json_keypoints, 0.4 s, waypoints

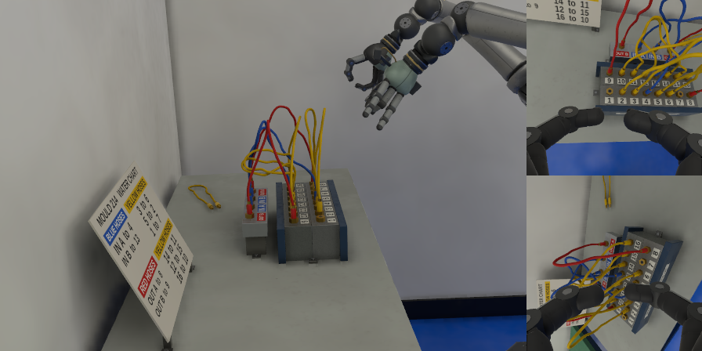R 667 -174 404, 71 3 -71, -67 -28 -69, 17, tips 0 -18 129, 23 102 129, 0 17 131, -23 102 129. L 673 223 405, 70 -12 -70, -5 -99 12, 17, tips 0 18 129, 23 -102 129, 0 -17 131, -23 -102 130. Base. Camera 867 1768 726, 4 -95 -30, -100 -3 -5
{"right": {"points": [582.0, -178.1, 488.2, 679.3, -169.0, 416.2, 654.5, -179.5, 390.8], "thumb": [0.0, -18.2, 129.0], "index": [23.0, 102.4, 129.0], "middle": [0.0, 16.6, 130.6], "ring": [-23.0, 102.1, 129.4]}, "left": {"points": [589.2, 237.7, 489.3, 672.5, 204.8, 407.3, 674.4, 241.3, 402.9], "thumb": [0.0, 17.8, 128.7], "index": [23.0, -102.4, 129.3], "middle": [0.0, -16.8, 130.6], "ring": [-23.0, -102.2, 129.6]}, "base": [0.0, 0.0, 0.000]}

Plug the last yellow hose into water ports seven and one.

{"right": {"points": [586.2, -177.9, 485.5, 683.3, -168.7, 413.1, 658.4, -179.2, 387.9], "thumb": [0.0, -17.9, 128.7], "index": [23.0, 102.9, 128.9], "middle": [0.0, 16.5, 130.3], "ring": [-23.0, 101.9, 129.3]}, "left": {"points": [593.8, 237.5, 486.8, 676.8, 204.5, 404.5, 678.7, 241.5, 400.0], "thumb": [0.0, 18.8, 128.9], "index": [23.0, -102.9, 129.5], "middle": [0.0, -16.1, 131.1], "ring": [-23.0, -102.8, 129.3]}, "base": [45.4, -18.1, 0.002]}
